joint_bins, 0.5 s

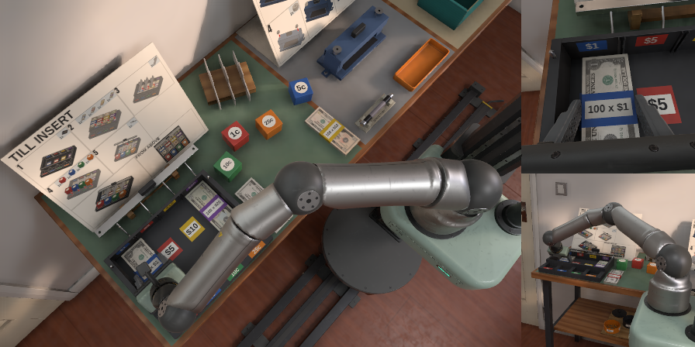R joints 45 72 43 65 -95 69 -68, 647 -413 22, 0 -67 -74, -100 0 0, 66. Torso joints 522. Base. Camera 531 -145 1038, -24 -23 -94, -70 72 1

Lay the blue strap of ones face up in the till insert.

129 127 128 130 128 128 129 160 128 128 128 128
